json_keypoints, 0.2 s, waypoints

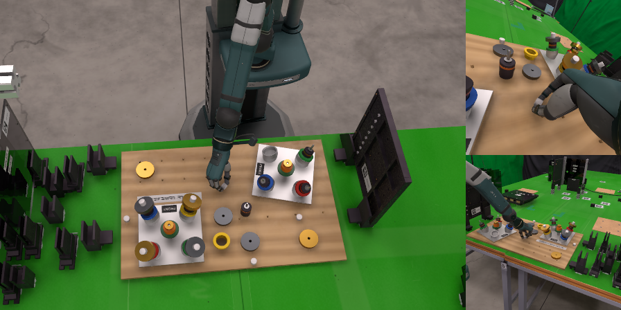R 520 -212 27, 21 18 -96, 67 -75 1, 5, tips 17 31 124, 16 59 125, 6 43 69. Base. Camera 1157 -405 1448, -46 15 -88, 22 97 6
{"arm": {"points": [494.3, -233.9, 142.0, 511.7, -202.7, 26.7, 528.4, -221.4, 26.9], "thumb": [16.6, 31.1, 124.3], "index": [15.7, 59.0, 125.5], "middle": [6.4, 43.5, 68.6]}, "base": [0.0, 0.0, 0.000]}

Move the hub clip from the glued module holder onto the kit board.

{"arm": {"points": [504.7, -227.8, 144.0, 513.5, -204.4, 26.2, 528.4, -217.7, 26.4], "thumb": [15.9, 35.8, 123.1], "index": [16.9, 54.5, 123.6], "middle": [6.4, 43.4, 68.4]}}
